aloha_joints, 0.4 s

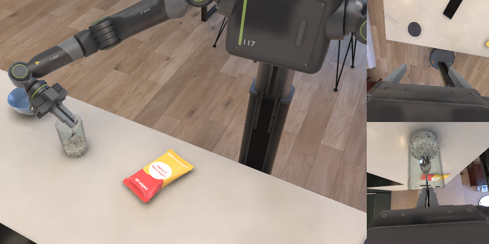R joints 17 57 48 -71 105 71, 448 -510 129, 12 84 -53, -99 13 -1, 6. L joints 2 145 137 -45 55 -148, 312 318 383, 0 0 -100, 0 -100 0, 110. Torso joints 869. Camera 1096 121 965, -66 -27 -70, -39 92 1
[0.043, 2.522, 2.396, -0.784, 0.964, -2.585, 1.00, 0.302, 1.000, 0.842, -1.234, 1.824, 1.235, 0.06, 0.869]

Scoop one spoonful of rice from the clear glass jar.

[0.043, 2.523, 2.397, -0.783, 0.964, -2.585, 1.00, 0.316, 0.970, 0.821, -1.355, 1.801, 1.182, 0.03, 0.869]
